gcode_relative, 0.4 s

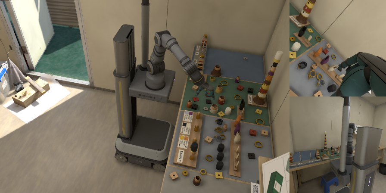R 411 -282 275, 0 0 -100, 100 0 0, 60, tips 13 -11 103, 13 88 104, 5 37 62. Base. Camera 364 -1400 1318, -19 69 -70, 96 27 1

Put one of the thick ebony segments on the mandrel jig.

G91 G1 X0.9 Y0.2 Z-0.3 A0.0 B0.0 C0.0 S60.2
M100 (base) 66.7 11.8 1.1
